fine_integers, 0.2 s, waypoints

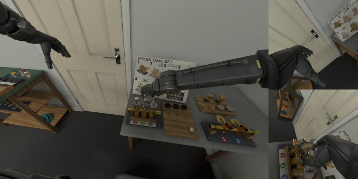R 473 5 178, 0 0 -100, 76 65 0, 21, tips 12 16 104, 13 63 106, 5 36 62, -8 34 56, -18 33 50. L 445 370 385, 0 0 -100, -100 0 0, 81, tips 13 10 103, 18 -89 104, 3 -90 105, -11 -90 102, -24 -88 86. Base. Camera 135 15 561, 72 11 -68, 15 -99 0
47340,468,17775,13097,28510,-27,2141,1217,1563,10393,1284,6286,10575,534,3642,6228,-837,3407,5558,-1802,3263,4969,44535,36969,38533,22197,-22189,2,8060,1265,1039,10329,1773,-8906,10424,337,-8956,10524,-1052,-9012,10210,-2364,-8788,8574,0,0,0

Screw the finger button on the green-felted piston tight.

47347,412,17765,13143,28513,-6,2069,1217,1559,10377,1292,6095,10571,530,3644,6166,-840,3411,5499,-1789,3243,4960,44543,36889,38558,22204,-22196,8,8060,1264,1039,10329,1773,-8906,10424,337,-8956,10525,-1052,-9012,10210,-2364,-8788,8574,-7,12,1
